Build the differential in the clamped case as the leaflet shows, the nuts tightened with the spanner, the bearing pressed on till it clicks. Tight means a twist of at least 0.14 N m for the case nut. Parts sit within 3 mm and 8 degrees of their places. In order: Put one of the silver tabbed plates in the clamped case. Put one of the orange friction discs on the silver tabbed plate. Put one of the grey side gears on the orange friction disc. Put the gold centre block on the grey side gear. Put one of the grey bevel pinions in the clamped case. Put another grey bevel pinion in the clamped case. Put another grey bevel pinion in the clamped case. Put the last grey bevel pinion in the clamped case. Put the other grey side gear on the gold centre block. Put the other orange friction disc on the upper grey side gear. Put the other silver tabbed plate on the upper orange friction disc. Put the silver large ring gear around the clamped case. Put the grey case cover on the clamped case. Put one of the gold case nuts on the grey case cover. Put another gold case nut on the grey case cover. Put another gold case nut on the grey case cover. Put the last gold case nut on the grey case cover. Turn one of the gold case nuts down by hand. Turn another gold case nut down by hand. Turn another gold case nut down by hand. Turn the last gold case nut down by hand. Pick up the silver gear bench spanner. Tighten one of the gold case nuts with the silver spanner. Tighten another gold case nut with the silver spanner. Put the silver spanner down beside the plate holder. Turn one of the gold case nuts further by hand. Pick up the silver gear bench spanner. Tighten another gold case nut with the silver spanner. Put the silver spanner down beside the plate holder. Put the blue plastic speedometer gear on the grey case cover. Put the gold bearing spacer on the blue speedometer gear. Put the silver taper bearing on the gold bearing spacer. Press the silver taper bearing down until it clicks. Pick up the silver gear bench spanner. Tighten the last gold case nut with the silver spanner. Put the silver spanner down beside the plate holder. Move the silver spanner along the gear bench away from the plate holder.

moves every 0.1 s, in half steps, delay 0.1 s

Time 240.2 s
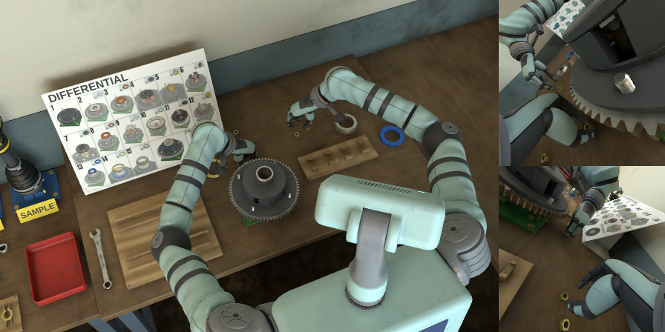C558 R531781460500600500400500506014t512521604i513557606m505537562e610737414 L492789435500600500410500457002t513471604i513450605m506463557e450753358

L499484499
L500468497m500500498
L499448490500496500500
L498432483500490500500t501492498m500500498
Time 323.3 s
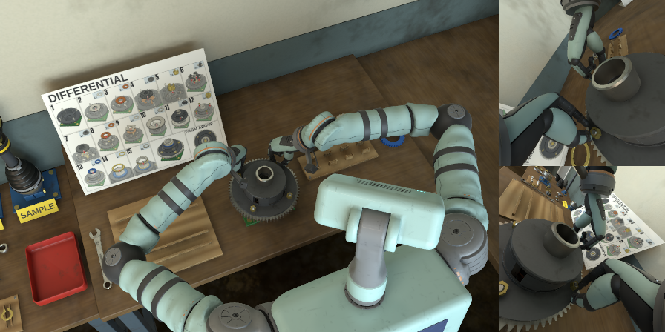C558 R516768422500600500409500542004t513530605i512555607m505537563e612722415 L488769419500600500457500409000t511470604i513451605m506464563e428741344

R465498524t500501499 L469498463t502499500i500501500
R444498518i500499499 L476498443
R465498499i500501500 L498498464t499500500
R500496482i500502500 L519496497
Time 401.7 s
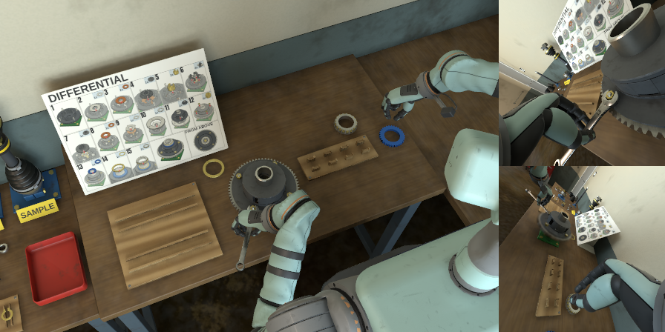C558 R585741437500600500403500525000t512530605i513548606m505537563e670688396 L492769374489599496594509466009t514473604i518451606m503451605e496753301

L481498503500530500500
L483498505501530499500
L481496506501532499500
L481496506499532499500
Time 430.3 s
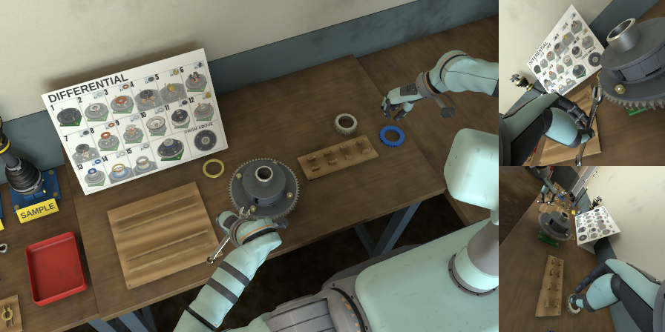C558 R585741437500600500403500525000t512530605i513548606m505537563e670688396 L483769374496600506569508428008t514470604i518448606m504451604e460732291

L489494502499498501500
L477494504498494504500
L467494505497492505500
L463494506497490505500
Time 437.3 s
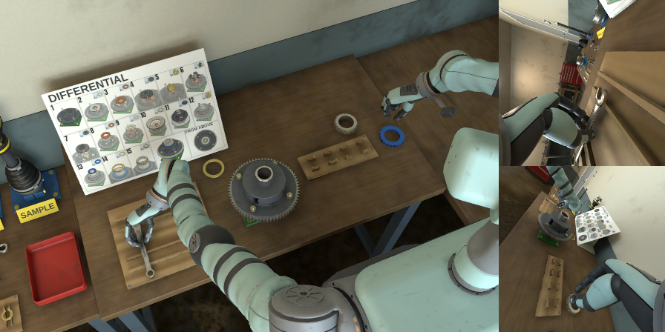C558 R585741437500600500403500525000t512530605i513548606m505537563e671688396 L424785377498586449592522533011t513472604i519447606m504450604e476722344

Lt500503500i500497500m500496500
Lt500508500i500492499m500491500
Lt500508500i499493499m500492501
Lm500494501
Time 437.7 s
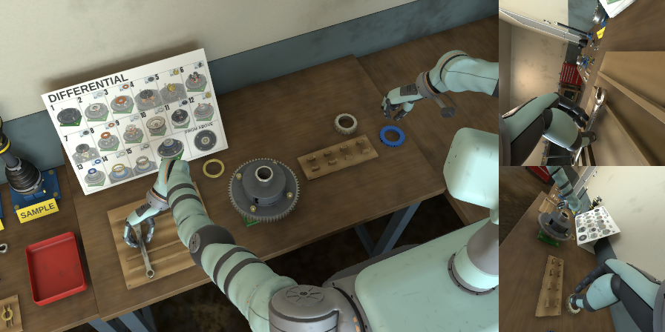C558 R585741437500600500403500525000t512530605i513548606m505537563e671688396 L424785376498586449592522533024t513479604i518441605m504442605e476722344

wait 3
Li500501500
hold
hold
L502486496
L502478496503500500500
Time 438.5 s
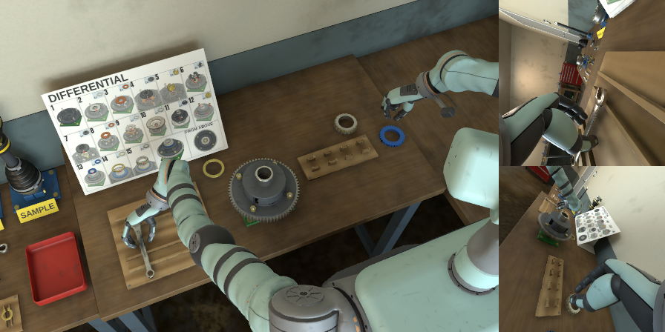C558 R585741437500600500403500525000t512530605i513548606m505537563e671688396 L425785377498586449592522533029t513481604i518440605m504440605e475722343

L502482493511500501500
L502488490520502501500e473528443
L502490490523504501500e475526442
L500492492523504501500
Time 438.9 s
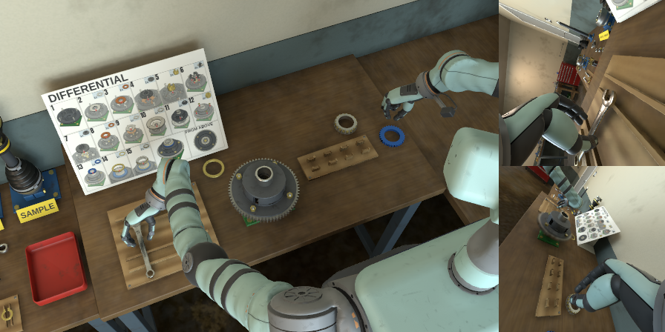C558 R585741437500600500403500525000t512530605i513548606m505537563e671688396 L425782376497591458592519534029t513481604i518440605m504440605e470728331

L500494492525502501500
L500496492525502501500
L500496492524502503500
L500494492524502503500
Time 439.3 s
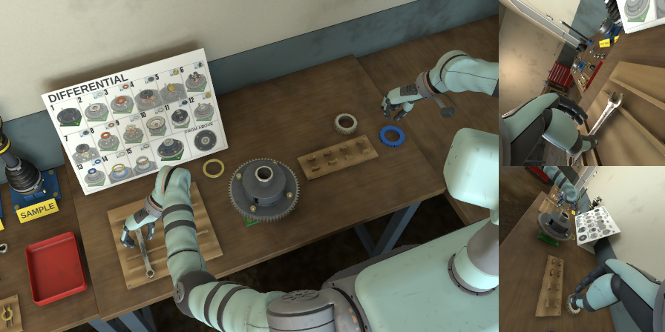C558 R585741437500600500403500525000t512530605i513548606m505537563e671688396 L425782375495597476593514535029t513481604i518440605m504440605e467733320

L502494493524504500500
L502496493524504500500
L502496493521502503500
L500496494517502501500
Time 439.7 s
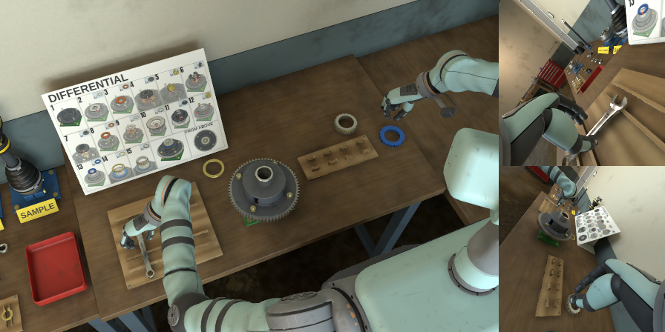C558 R585741437500600500403500525000t512530605i513548606m505537563e671688396 L425781375493600494593508535029t513481604i518440605m504440605e465735311

hold
L500498497503500500500
hold
hold
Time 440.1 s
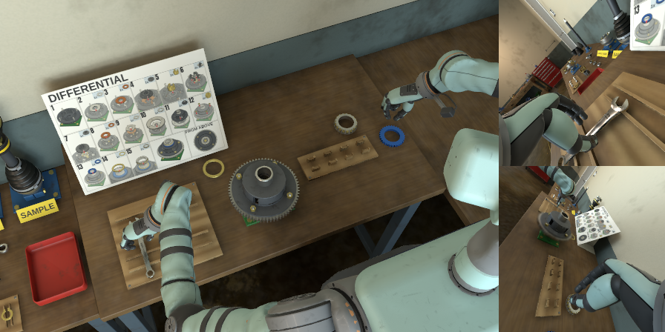C558 R585741437500600500403500525000t512530605i513548606m505537563e671688396 L425781374493600500594507535029t513481604i518440605m504440605e465735309

hold
L499504499t500499500i500501500m500501500
L499512499503500500500t500494499i500503499m500502499
L499516499504500499500t500499500i500501500m500501500
L499516499t500496500i500502500m500502500e493494501
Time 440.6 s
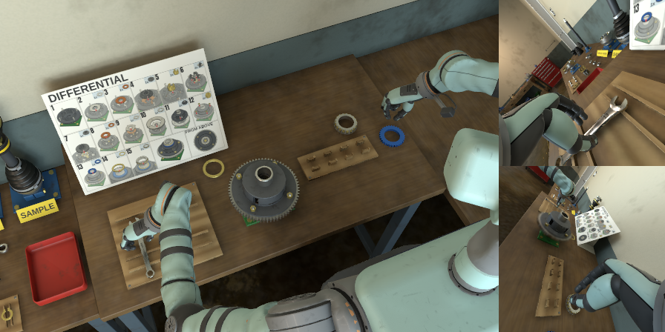C558 R585741437500600500403500525000t512530605i513548606m505537563e671688396 L425783375493600501594506535024t513479604i518442605m504441605e465735308

L499512499501500499500t500501500i500499500m499500500
L500506497t500501500i500500501
hold
hold
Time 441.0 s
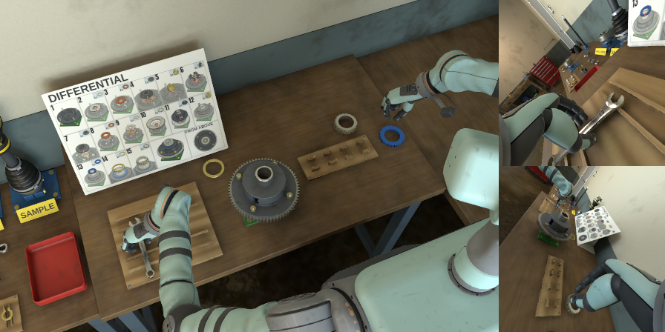C558 R585741437500600500403500525000t512530605i513548606m505537563e671688396 L424786375494600502594505535025t513479604i518441605m503442605e464734308

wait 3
Lt500496500i500507499m500505500
Lt500490500m500510500
Li500507499m500507500
Lt500497500i500505500m501505500
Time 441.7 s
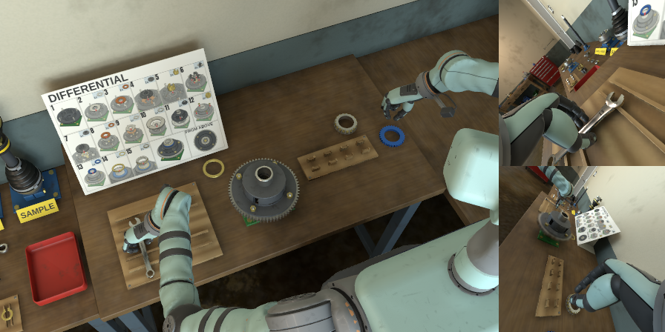C558 R585741437500600500403500525000t512530605i513548606m505537563e671688396 L424786375494600502594505535013t513474604i518447605m503448605e464734308

Lt500501500i500501500m501500500
Lt500496498i500502499m500501499
Lt501493498i500503499m500501499
hold
Lt500494498i500504499m500503499
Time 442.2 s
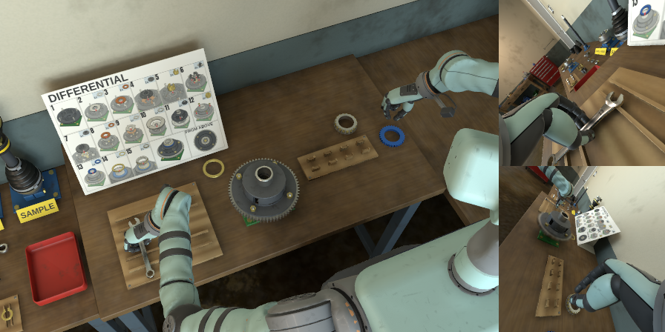C558 R585741437500600500403500525000t512530605i513548606m505537563e671688396 L424786375494600502594505535010t513472604i518449605m503449605e464734308

hold
hold
hold
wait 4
L501492499
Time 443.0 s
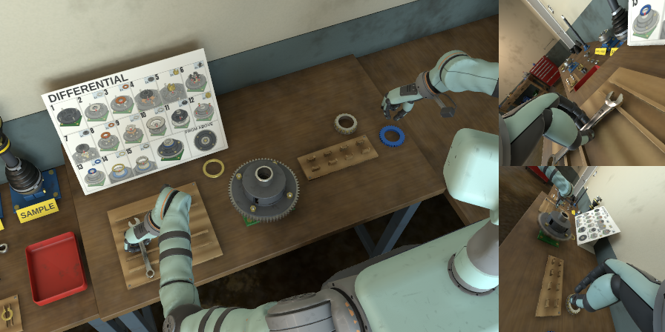C558 R585741437500600500403500525000t512530605i513548606m505537563e671688396 L424786375494600502594505535010t513472604i518449605m503449605e464734308

L501484499
L500480497
L499482499
L500488500
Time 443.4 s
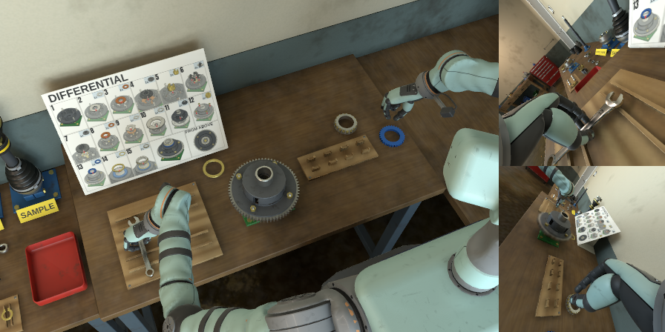C558 R585741437500600500403500525000t512530605i513548606m505537563e671688396 L424784374494600502594505535010t513472604i518449605m503449605e464734308

L501492499
hold
hold
hold
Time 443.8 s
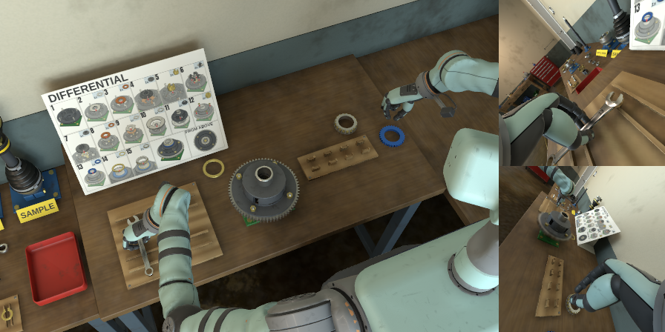C558 R585741437500600500403500525000t512530605i513548606m505537563e671688396 L424783375494600502594505535010t513472604i518449605m503449605e464734308

Lt501492498i499506498m500503499
hold
hold
Lt501491498i500506498
Lm501503499
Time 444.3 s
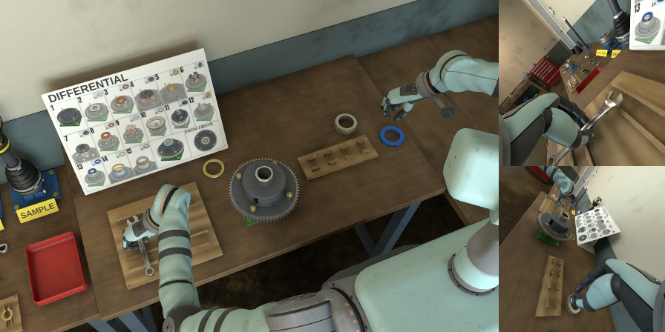C558 R585741437500600500403500525000t512530605i513548606m505537563e671688396 L424783375494600502594505535009t513472604i517450605m503450605e464734308

hold
hold
L513488496500508500500
L529478496500518500500
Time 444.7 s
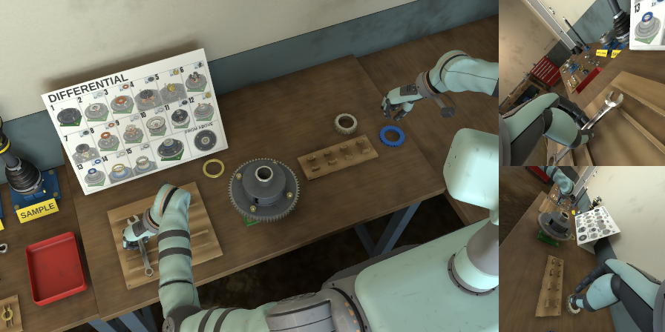C558 R585741437500600500403500525000t512530605i513548606m505537563e671688396 L425783375494600502594505534009t513472604i518450605m504449605e464734307

L551462494500534500500
L571450493500548500500
L580442490499556501500e482490447
L582442496499560501500e475480458
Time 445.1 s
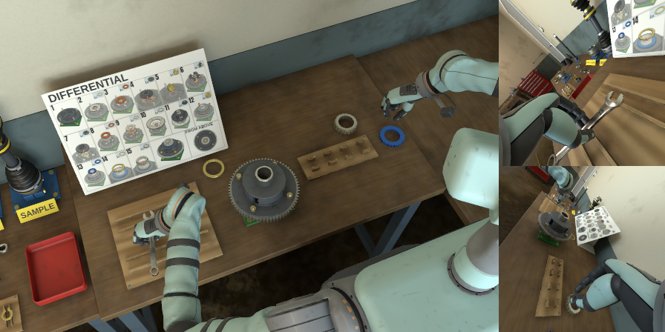C558 R585741437500600500403500525000t512530605i513548606m505537563e671688396 L437774374494600504600506506009t513472604i518450605m504449605e462734296

L573456518499560499500e474474483
L560472543499560499500e475472509
L550484565499560499500e476470530
L547492579500560497500e479470543
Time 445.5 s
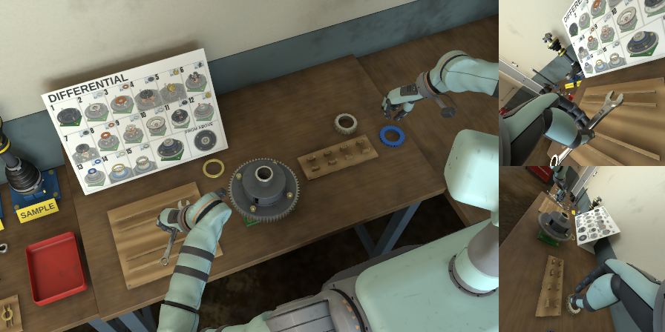C558 R585741437500600500403500525000t512530605i513548606m505537563e670688396 L452766380495600505592506461009t513472604i518450605m504449605e457729297

L543494585501560499500
L541494579501560499500
L542502556501556499500
L544508531501550499500
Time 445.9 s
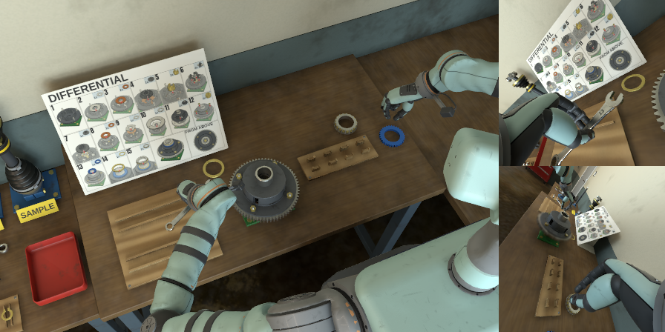C558 R585741437500600500403500525000t512530605i513548606m505537563e671688396 L462766397498600506567505426009t513472604i518450605m504449605e454724305

L535508512501536499500
L523506501501520499500
L515504502501508499500
L510502505
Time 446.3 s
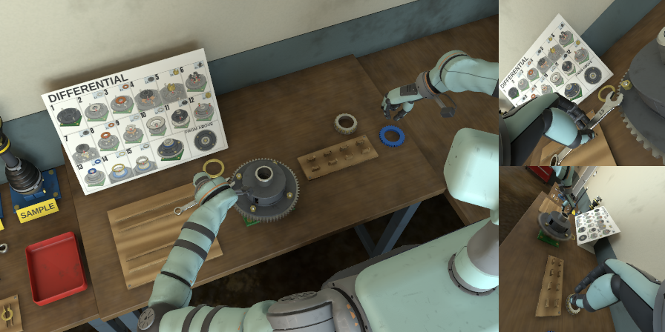C558 R585741437500600500403500525000t512530605i513548606m505537563e671688396 L468769400500600506548505412009t513472604i518450605m504449605e454724306

L504498504
hold
hold
hold
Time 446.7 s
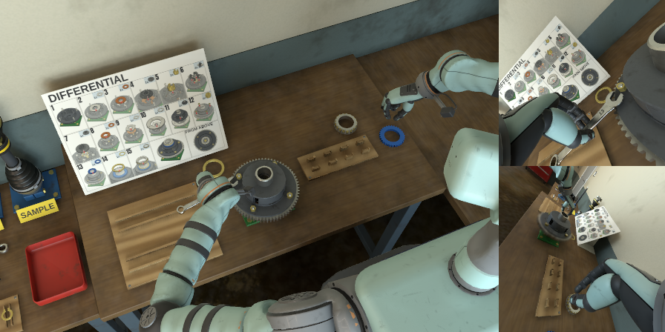C558 R585741437500600500403500525000t512530605i513548606m505537563e671688396 L469769401501600506548505412009t513472604i518450605m504449605e454724307

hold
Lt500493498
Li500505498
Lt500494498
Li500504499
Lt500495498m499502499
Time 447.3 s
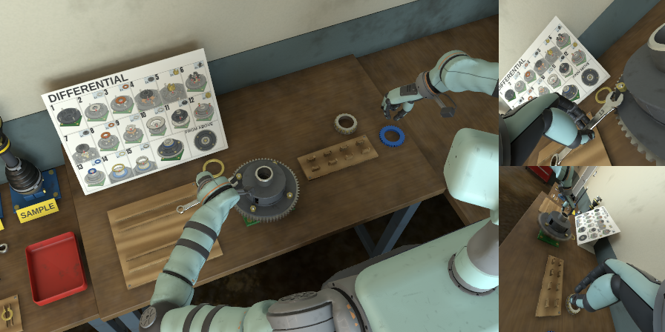C558 R585741437500600500403500525000t512530605i513548606m505537563e671688396 L469769401501600506548505412010t513472604i518450605m504450605e454724307

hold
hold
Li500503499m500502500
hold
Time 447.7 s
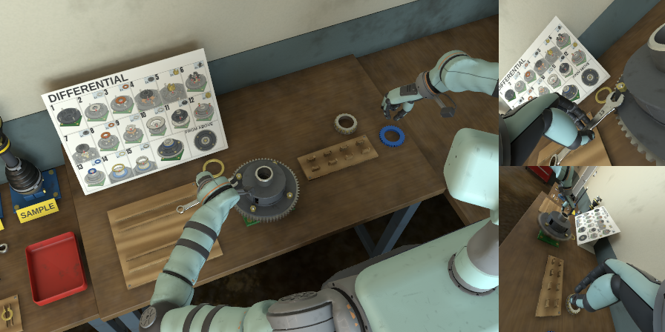C558 R585741437500600500403500525000t512530605i513548606m505537563e671688396 L469769401501600506548505412010t513473604i518450605m503450605e454724307

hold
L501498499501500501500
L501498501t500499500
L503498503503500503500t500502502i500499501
